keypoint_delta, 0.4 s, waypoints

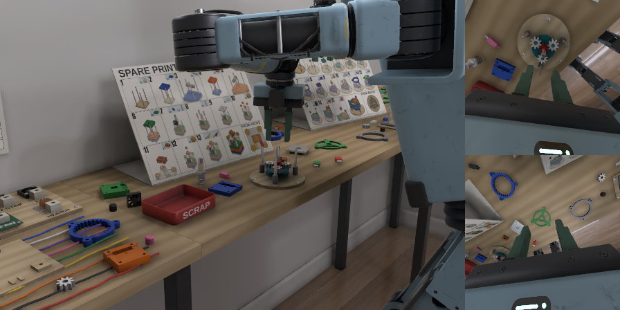R 273 174 1528, -1 100 0, 88 1 47, 46. L 106 311 1127, 0 100 0, 97 0 -25, 33. Base. Camera 429, 0 30 95, 100 0 0

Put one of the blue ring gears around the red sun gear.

R421598499487499471511499532 L500500500 B500500500
